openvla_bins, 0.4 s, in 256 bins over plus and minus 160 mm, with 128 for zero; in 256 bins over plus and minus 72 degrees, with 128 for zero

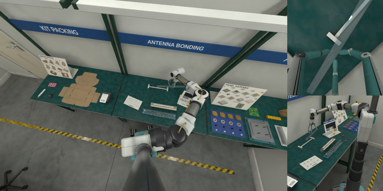R 365 -130 1269, -6 41 91, -2 -91 41, 30, tips 0 -24 199, 17 10 199, -17 10 198. Base. Camera 1160, -1 -41 -91

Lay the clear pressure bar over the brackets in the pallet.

76 164 104 127 132 133 21 128 128 128 128 128 128 128 128 128 128 128 128
